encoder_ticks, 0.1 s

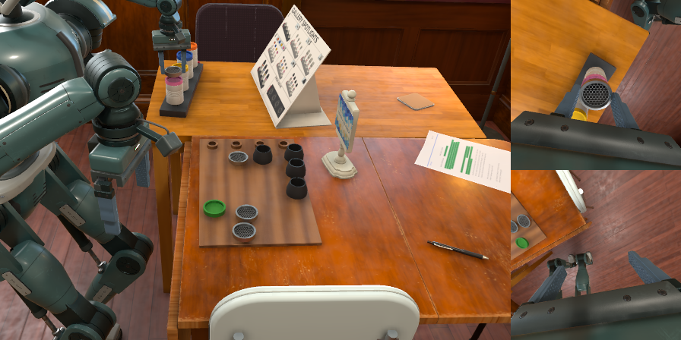R joints 109 67 -82 106 -75 111 -137, 399 -330 319, 1 0 -100, 0 -100 0, 110. L joints 76 128 -86 126 93 -79 -67, 176 515 144, 1 1 -100, -91 -41 -1, 54. Torso joints 338. Base. Camera 693 -911 838, -13 80 -58, 98 20 5
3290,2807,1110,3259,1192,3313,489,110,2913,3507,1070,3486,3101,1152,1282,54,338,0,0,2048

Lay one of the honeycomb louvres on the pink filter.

3290,2807,1110,3259,1192,3313,489,110,2910,3506,1052,3480,3090,1170,1277,48,338,0,0,2048
